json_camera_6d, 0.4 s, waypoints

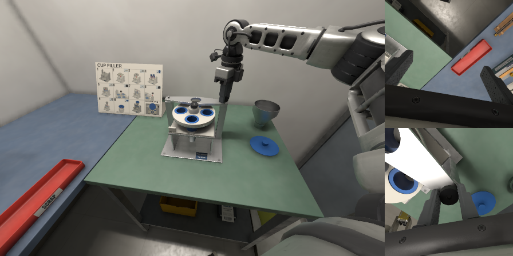R 128 -120 511, -1 76 65, 66 -49 58, 28. L -263 -62 48, 0 77 64, -93 24 -28, 110. Base. Head -22 40. Camera 458, 0 -77 -64
{"right": {"position": [0.128, -0.120, 0.511], "rotation": [-0.753, -0.432, 0.497, 0.658, -0.485, 0.575], "gripper": 0.028}, "left": {"position": [-0.263, -0.062, 0.048], "rotation": [0.370, 0.597, -0.712, -0.929, 0.238, -0.283], "gripper": 0.110}, "base": [0.000, 0.000, 0.000], "head": [-0.378, 0.697]}

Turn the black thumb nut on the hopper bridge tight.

{"right": {"position": [0.129, -0.118, 0.509], "rotation": [0.001, -0.643, 0.766, 1.000, 0.002, 0.001], "gripper": 0.022}, "left": {"position": [-0.262, -0.062, 0.048], "rotation": [0.369, 0.597, -0.712, -0.929, 0.237, -0.283], "gripper": 0.110}, "base": [0.000, 0.000, 0.000], "head": [-0.379, 0.697]}
